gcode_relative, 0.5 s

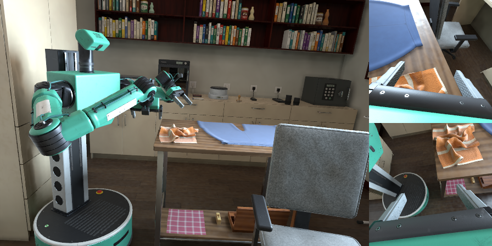R 471 -47 637, -33 62 -71, 88 47 0, 110. L 517 290 650, 77 0 -64, 0 -100 1, 109. Base. Camera 1073 -982 909, -39 88 -26, 91 42 6

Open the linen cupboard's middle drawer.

T1 G91 G1 X-0.1 Y-0.1 Z0.0
T2 G91 G1 X0.0 Y-0.3 Z0.1
M100 (base) 0.0 -0.4 -14.5
